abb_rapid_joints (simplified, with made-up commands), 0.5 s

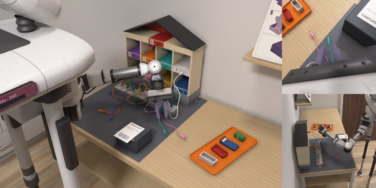R joints -50 73 82 105 72 92 72, 657 -114 71, -34 -44 -83, -79 61 0, 26. Torso joints 612. Base. Camera -218 -740 865, 64 55 -53, 64 -77 -2
MoveAbsJ [-50.2,72.9,82.1,105.0,72.0,91.8,71.6], v10, fine, tool0;
g_MoveTo 25.6;
Set_torso [612.5];
Set_base [0.0,0.0,0.0];

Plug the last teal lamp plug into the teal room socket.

MoveAbsJ [-51.1,67.4,84.9,105.6,72.7,88.0,71.4], v80, fine, tool0;
g_MoveTo 28.6;
Set_base [0.2,0.0,0.0];
